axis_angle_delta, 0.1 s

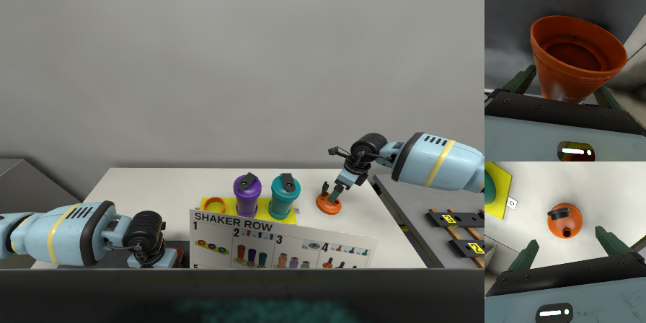R 458 -366 104, 0 0 -100, 70 -71 0, 110. L 190 240 28, -32 3 -95, -10 -99 0, 106. Base. Camera 101 0 615, 71 0 -71, 0 -100 0

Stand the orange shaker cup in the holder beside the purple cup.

right position: 0.0 0.0 0.0
left gripper: 6.6
base: 0.0 0.0 0.0
